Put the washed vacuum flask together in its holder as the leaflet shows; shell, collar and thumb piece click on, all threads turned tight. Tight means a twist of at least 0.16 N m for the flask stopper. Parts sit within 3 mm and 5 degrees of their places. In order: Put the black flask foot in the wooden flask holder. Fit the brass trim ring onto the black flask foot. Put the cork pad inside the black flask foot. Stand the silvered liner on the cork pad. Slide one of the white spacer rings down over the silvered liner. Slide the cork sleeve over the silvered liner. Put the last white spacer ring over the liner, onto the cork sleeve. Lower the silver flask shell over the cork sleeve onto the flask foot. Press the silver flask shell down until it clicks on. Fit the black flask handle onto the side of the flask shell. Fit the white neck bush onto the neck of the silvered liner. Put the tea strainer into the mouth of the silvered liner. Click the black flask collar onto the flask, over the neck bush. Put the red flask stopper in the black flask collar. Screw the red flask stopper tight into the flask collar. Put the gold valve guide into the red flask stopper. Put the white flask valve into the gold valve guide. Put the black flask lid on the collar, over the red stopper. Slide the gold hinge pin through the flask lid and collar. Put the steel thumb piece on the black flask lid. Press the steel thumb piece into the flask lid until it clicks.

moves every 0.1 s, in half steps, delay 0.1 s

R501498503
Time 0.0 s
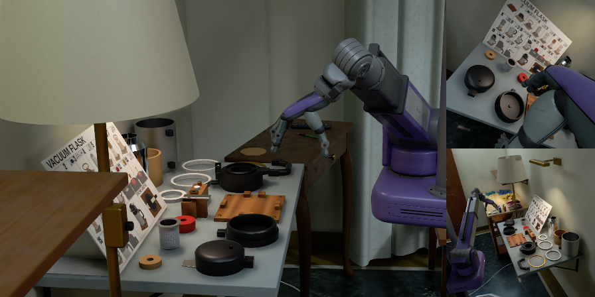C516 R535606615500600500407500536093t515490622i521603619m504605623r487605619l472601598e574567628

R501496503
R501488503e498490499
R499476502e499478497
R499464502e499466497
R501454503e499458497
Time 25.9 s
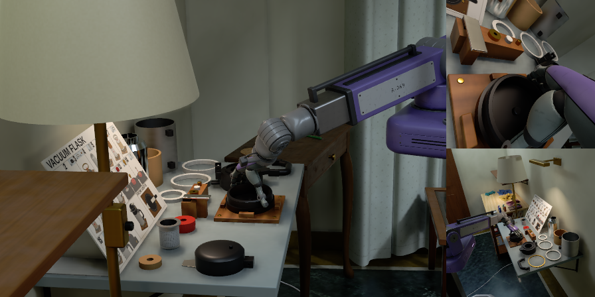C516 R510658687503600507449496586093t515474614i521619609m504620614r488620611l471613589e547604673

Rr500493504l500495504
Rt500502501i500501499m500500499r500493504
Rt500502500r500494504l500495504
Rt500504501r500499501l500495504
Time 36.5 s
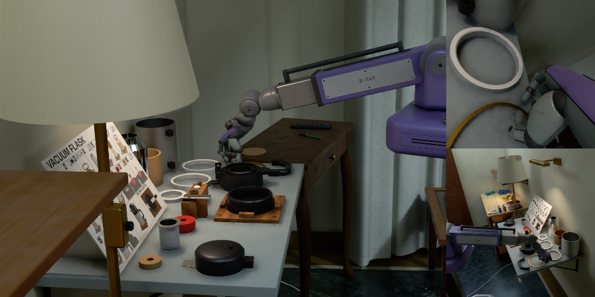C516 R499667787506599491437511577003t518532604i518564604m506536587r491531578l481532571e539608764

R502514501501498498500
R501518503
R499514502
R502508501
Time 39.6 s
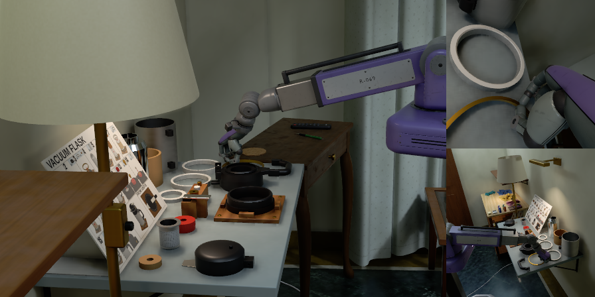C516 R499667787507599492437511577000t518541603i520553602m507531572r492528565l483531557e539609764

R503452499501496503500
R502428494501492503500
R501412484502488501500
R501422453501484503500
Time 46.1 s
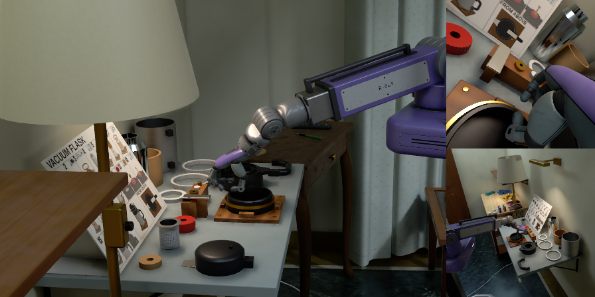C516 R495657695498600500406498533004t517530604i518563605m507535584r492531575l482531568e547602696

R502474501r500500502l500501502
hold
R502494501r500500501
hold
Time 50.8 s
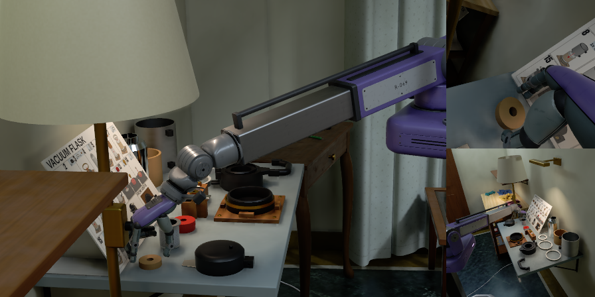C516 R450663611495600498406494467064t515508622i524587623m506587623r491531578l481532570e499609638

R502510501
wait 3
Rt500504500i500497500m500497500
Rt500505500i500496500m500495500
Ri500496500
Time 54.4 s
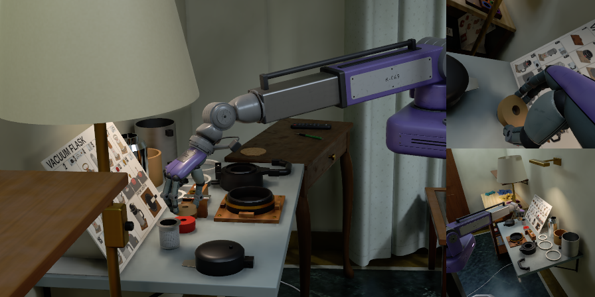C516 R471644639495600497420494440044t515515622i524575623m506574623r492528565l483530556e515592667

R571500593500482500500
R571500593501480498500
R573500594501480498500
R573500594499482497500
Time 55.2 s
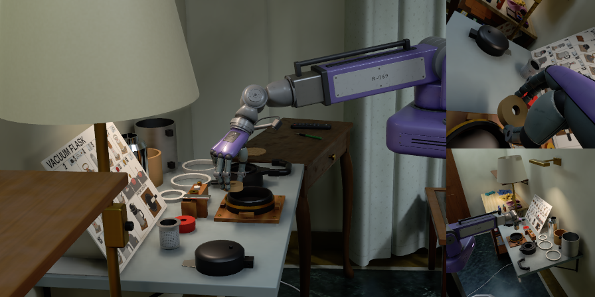C516 R502644678496600495440494420044t515515622i524575623m506574623r492528565l483530556e542592709

R553518569501484498500
R535534546501486498500
R517542522502490497500
R508536510
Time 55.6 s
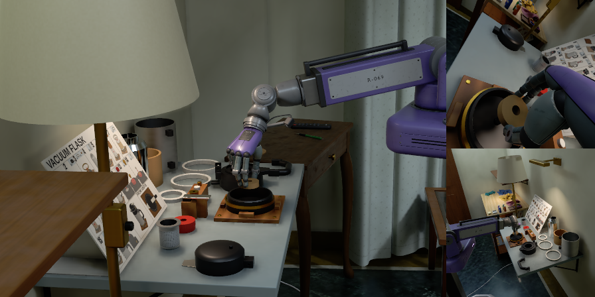C516 R510648688496600495448494415044t515515622i524575623m506574623r492528565l483530556e548595718

R502522504
R502508501500500500500
hold
hold
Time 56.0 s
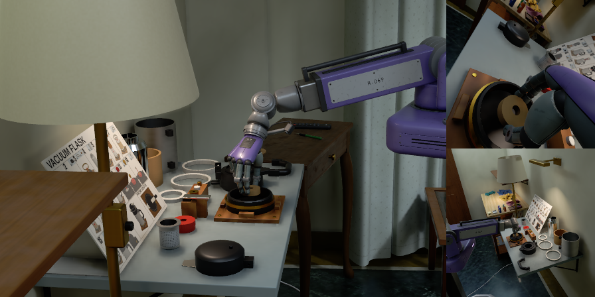C516 R510652689497600496449495414044t515515622i524575623m506574623r492528565l483530556e547599718

hold
R500498500502500501500
R498502499503500502500
R498508499
R500516500
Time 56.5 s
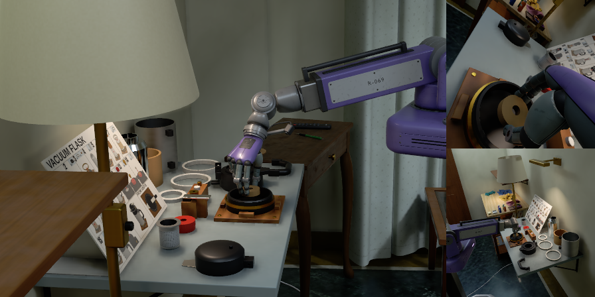C516 R510653688496600497449496414044t515515622i524575623m506574623r492528565l483530556e547599718

R500522500
R502524501
R502520501
R502514501
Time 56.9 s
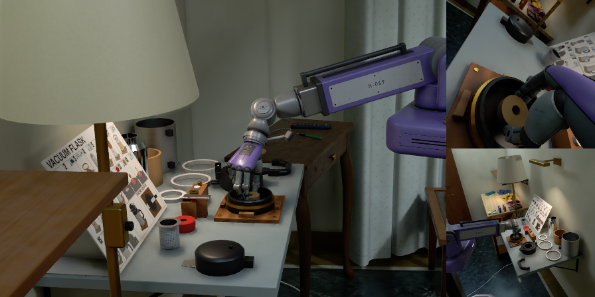C516 R509658688496600497449496414044t515515622i524575623m506574623r492528565l483530556e547603717

hold
R502502501
hold
hold
hold
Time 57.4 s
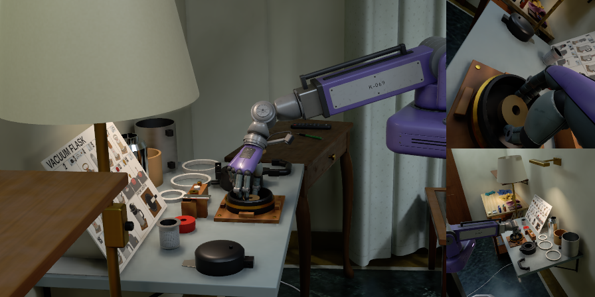C516 R509659688496600497449496414044t515515622i524575623m506574623r492528565l483530556e547604717

Rt500506499i500497500m500496499r500500499
Rt500499500i500499500m500499500r500500501
Ri500501500m500501500r499500500
Rm500501500r500500499
Rt500499500i500501500m500501500r500500499
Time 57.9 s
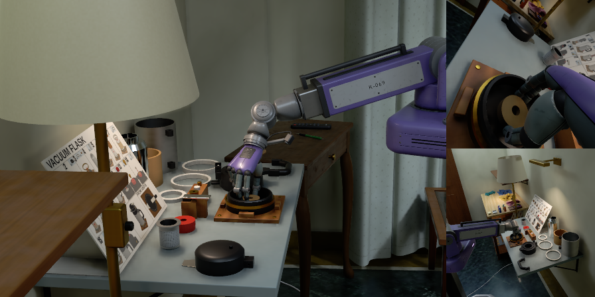C516 R509659688496600497449496414047t515514622i524576623m506575623r492528565l483530557e547604717

Ri500501500m500501500
Rt500495500i500505500m500505500r500500501
Rt500495500i500507500m500509500r500501505l500500506
Rt500497500r500501506l500499507
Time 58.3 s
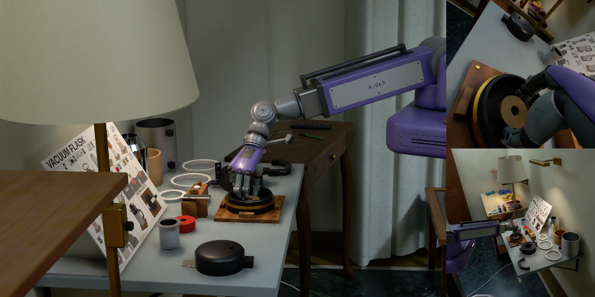C516 R509659688496600497449496414053t515511622i524579623m507578623r492528566l483530557e547604717

Rl499501509
Rt500501500r499502506l500501505
Rr499502505l500501504
R502488501r499502505
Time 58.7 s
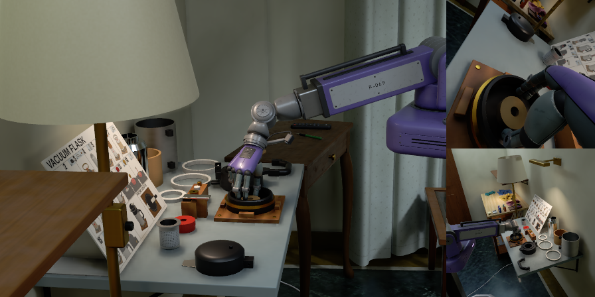C516 R509659688496600497449496414059t515510622i524584623m507584623r492530574l482531565e547604717

R502468501t500501500l500501502
R502454501l500501502
R502450501r500500501l500502504
R502462501l500501503
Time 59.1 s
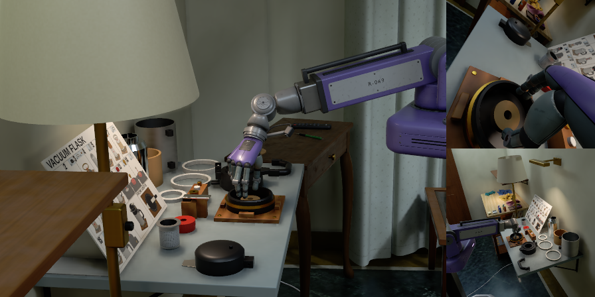C516 R509653688496600497449496414059t515510622i524584623m507585623r491531577l482532568e547600717

R502480501
hold
hold
R480488509500504500500t500499500i500501500m500501500
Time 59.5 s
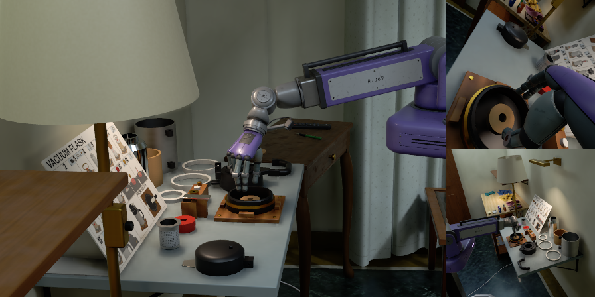C516 R509649688496600497449496414059t515511622i524584623m507585623r491531578l482532570e547596717

R457476520500510500500t500496500i500505500m500504500
R430464531500516500500t500493500i500508500m500507500
R414458538500520500500
R405452541500522500500t500496500
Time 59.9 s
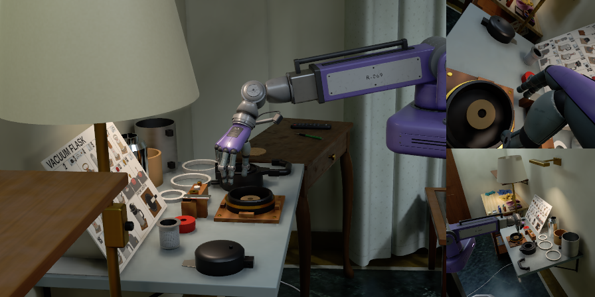C516 R499644693496600498442496419069t515506622i524590623m507589623r491531578l482532570e541593719

R405452541501522498500
R402452542501524498500
R402452542500524500500
R402452542500524500500
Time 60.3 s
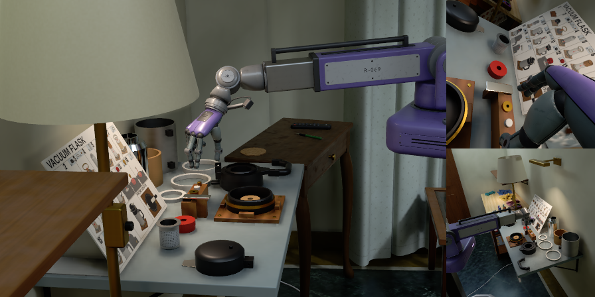C516 R479635701498600498430497429073t515503622i524592622m507592623r491531578l482532570e524585724

R404450543502522501500
R405450541502522501500
R405450541502522501500
R403452540500524500500
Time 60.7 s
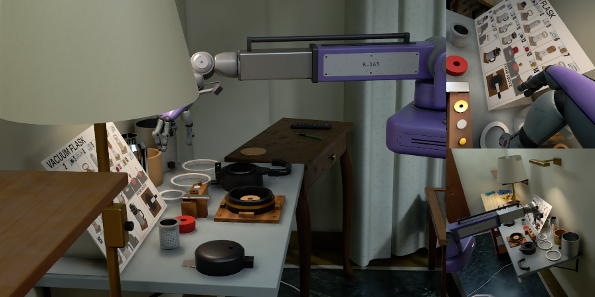C516 R456624711499600499418499443073t515503622i524592622m507592623r491531578l482532570e502574730

R403452540500524500500
R405452541502522501500
R405452541502522501500
R418468536500522500500
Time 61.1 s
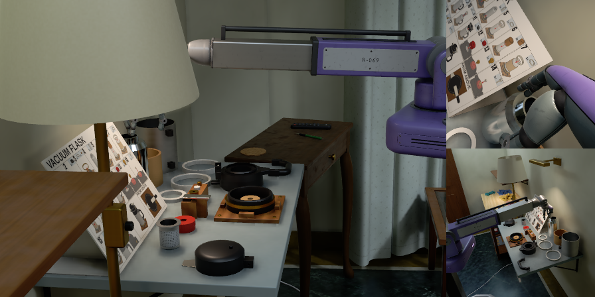C516 R438615718500600500411499455073t515503622i524592622m507592623r491531578l482532570e489568733

R434488529500522500500
R463514517502516501500
R488532507
R503526499
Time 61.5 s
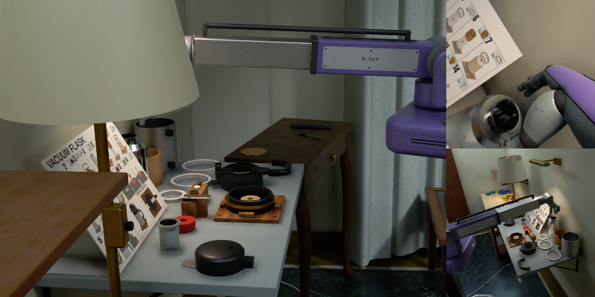C516 R426615723500600500406500467073t515503622i524592622m507592623r491531578l482532570e476565735

hold
hold
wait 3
R504496500
hold
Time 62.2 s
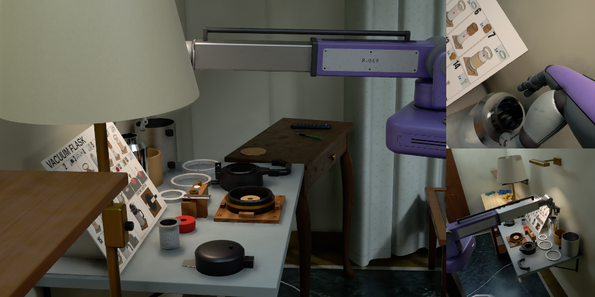C516 R426618723500600500406500467073t515503622i524592622m507592623r491531578l482532570e477569735

hold
hold
R504506500
R504514500500502500500
R504518500
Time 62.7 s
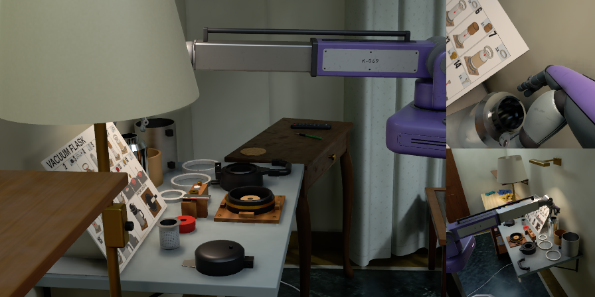C516 R426619723500600500406500467073t515503622i524592622m507592623r491531578l482532570e477569735

R503516499
R502514501
R502510501
R503506502
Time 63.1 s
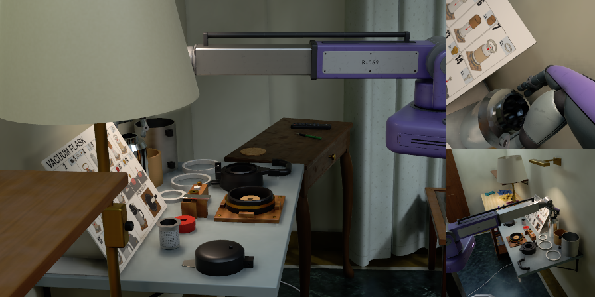C516 R426623723500600500405500467073t515503622i524592622m507592623r491531578l482532570e477573734

hold
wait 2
Rt500504500i500496501m500497500
Rt500506500i500495501m500495500
Ri500495501
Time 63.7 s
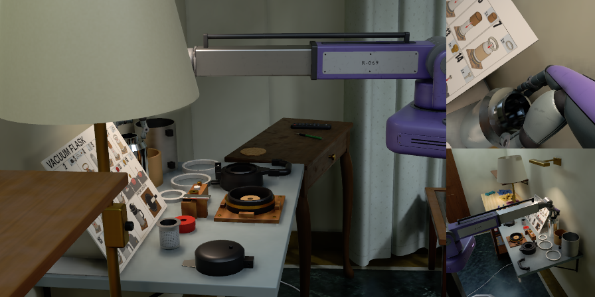C516 R426623723500600500405500467070t515505622i524590623m507590623r491531578l482532570e477573734

Ri500497500m500495500
Rm500495500
Ri500498500m500495500
Rt500502500i500496500m500495500
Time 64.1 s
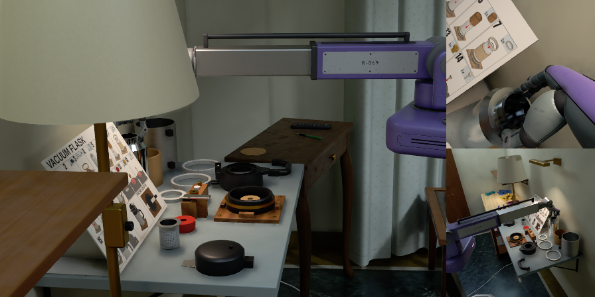C516 R426623723500600500405500467060t515509622i524585623m506583623r491531578l482532570e477573734

Rt500503500i500495500m500495500
Rt500504500m500499500
Rt500504500i500496500
Rt500504499i500499500m500497499r500500499
Rt501512498i499495500m500491498r500499496l501500498
Rt501520497i499490500m499487498l501499496
Rt501520497i499489500m499487498r500499496
Rt501521496i499488499m500486497r500499496l501499496
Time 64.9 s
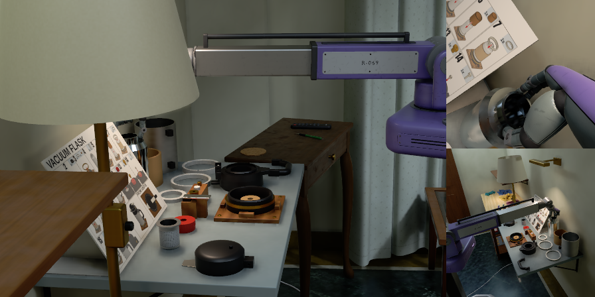C516 R426623723500600500405500467053t515513622i524582623m506581623r491531576l482532568e477573734

Rr500499496l501500496
Rr500499496
Rr500499496l501500496
Rr500499496l501500496
R503494499
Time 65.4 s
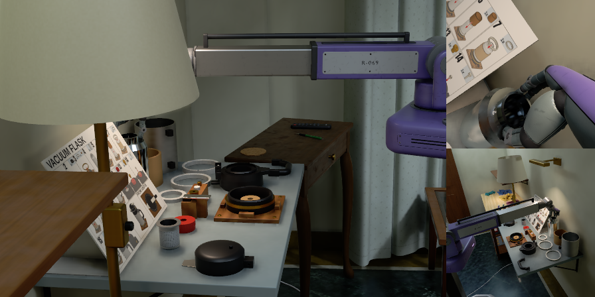C516 R426623723500600500405500467052t515513622i524581623m506580623r492529571l483531561e477573734

R503476499499498502500t501522495r500499496l500500497
R507452500499494502500
R527430498500490500500r500500496
R552420493500486500500
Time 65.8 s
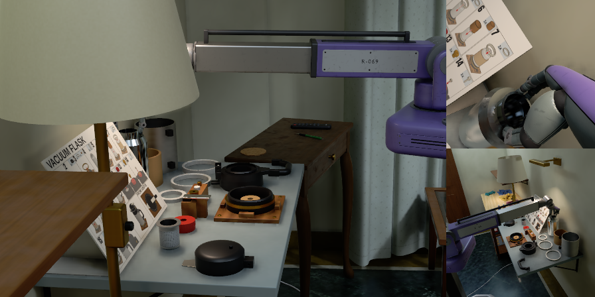C516 R428616723500600500407500464052t515513622i524581623m507580623r492528567l483531557e479567735

R581442488500486500500
R605466484500486500500r500500497
R618484483498486499500
R621484482498488499500
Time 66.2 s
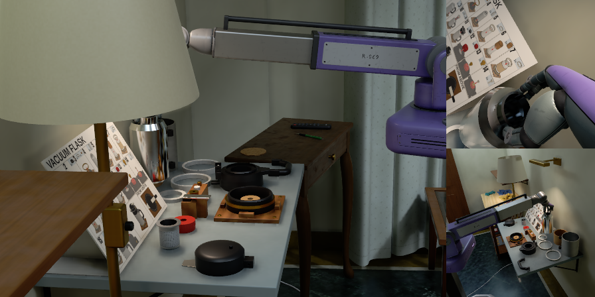C516 R444608720499600500410499456052t515513622i524581623m507580623r492528565l483531557e491561734

R619486481498488499500
R619486481501488498500
R618486483501488498500
R621484482499488497500
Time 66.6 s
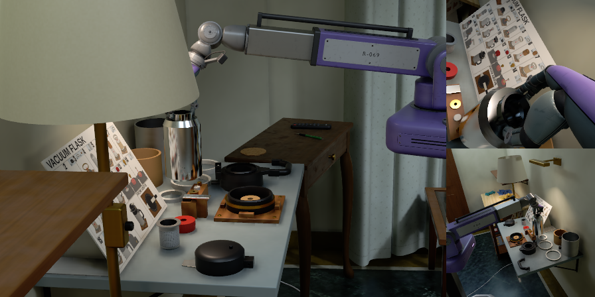C516 R468606716499600500414499448052t515513622i524581623m507580623r492528565l483531556e513559733

R621484482498486499500
R617484480498486499500
R615482472499484497500
R608478460499480497500
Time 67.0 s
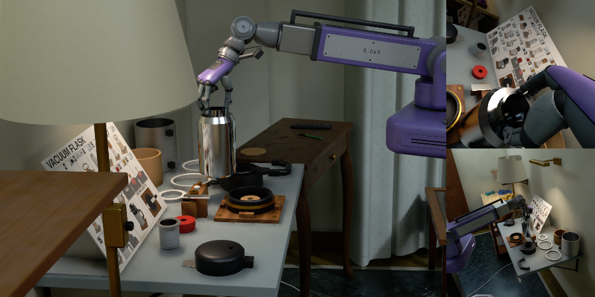C516 R492603712499600500419499441052t515513622i524581623m507580623r492528565l483531556e535558731

R589472435501472498500
R563468417501466498500
R538476410499462497500
R526492419498462499500
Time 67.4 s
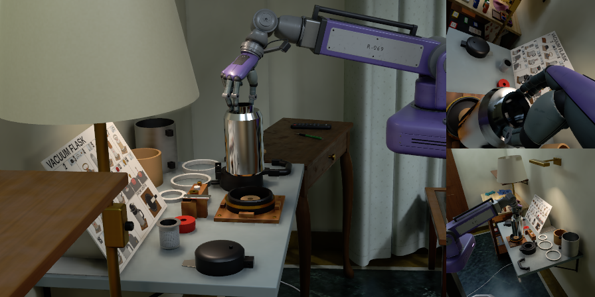C516 R508598698499600501433500426052t515513622i524581623m507580623r492528565l483531556e549554723

R513524449498472499500
R507550478498482499500
R500554496
R500540500498496499500
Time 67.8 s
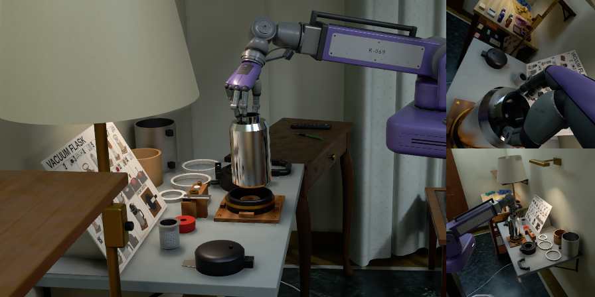C516 R510605689500600500447500415052t515513622i524581623m507580623r492528565l483531556e547558716

R502522501
hold
hold
hold
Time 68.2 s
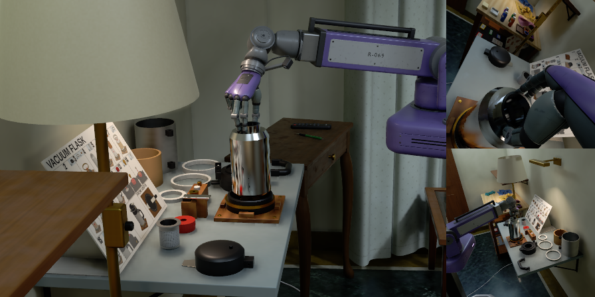C516 R510609689500600500448500415052t515513622i524581623m507580623r492528565l483531556e547563717

R502498501502500501500
R500500500503500502500
R502506501
R502512501
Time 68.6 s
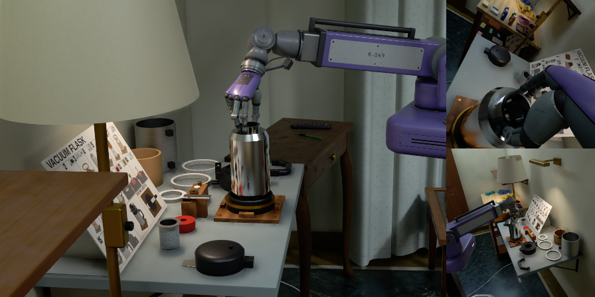C516 R510610688499600501448501414052t515513622i524581623m507580623r492528565l483531556e547563716

R502516501
R502514501
R502508501
hold
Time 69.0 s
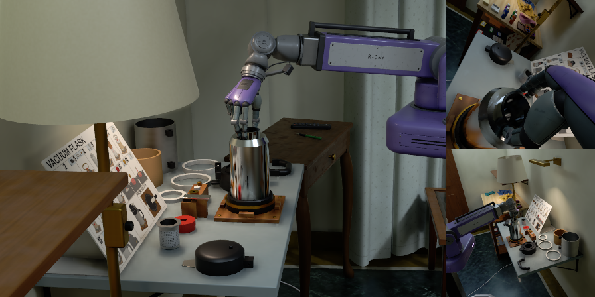C516 R510613688499600501448501414052t515513622i524581623m507580623r492528565l483531556e547565716

hold
R503496502
hold
R503498502
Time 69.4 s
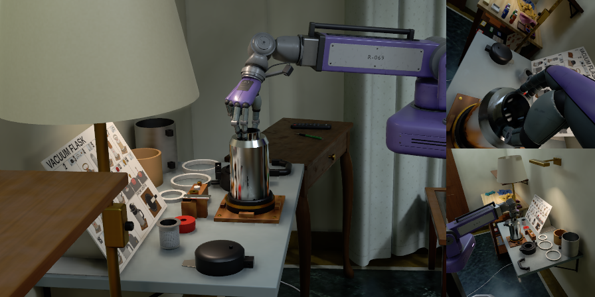C516 R510614688499600501448501415052t515513622i524581623m507580623r492528565l483531556e547566716

R502502501
R502504501
hold
hold
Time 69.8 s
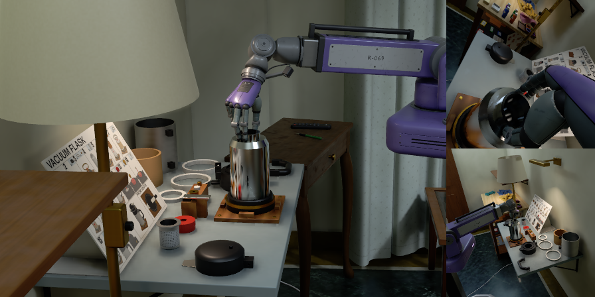C516 R510615688499600501448501415052t515513622i524581623m507580623r492528565l483531556e547567716

hold
hold
hold
R501498503
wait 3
R502498501t500511499i500495500m500494499r500500499
Rt499500500i500499500m500501500r500500499l499500500
Rt500499500i500501500r499500500l500500499
Rr499500500l501500500
Rt500499500i500501500m500501500r500500501l501500500
Ri500501500r501500500
Rt500495500i500505500m500505500l500500501
Rt500492499i500508500m500508500r500500503l500500506
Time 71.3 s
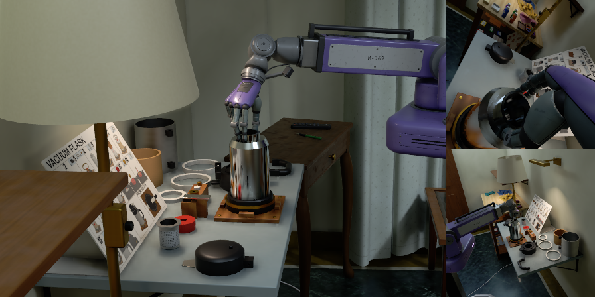C516 R510615689499600501448501415058t515510623i524583623m507582623r492528565l483531556e547567716

Rt500495500i500506500r499503507l499500510
Rr499502509l500500506
Rt500501500r500501505l500501508
Rr500500505l500501506
